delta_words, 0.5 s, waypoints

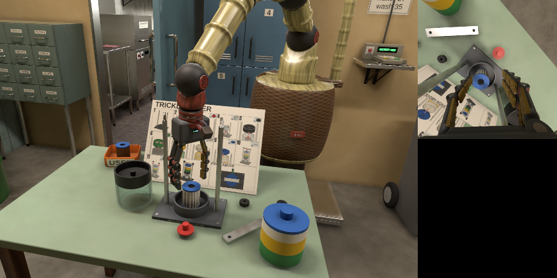R -39 429 716, 0 100 0, -83 0 -56, 78. Camera 572, 1 40 92, 100 -4 0

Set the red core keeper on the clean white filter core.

R left 7 down 51 near 75 tipaway 0
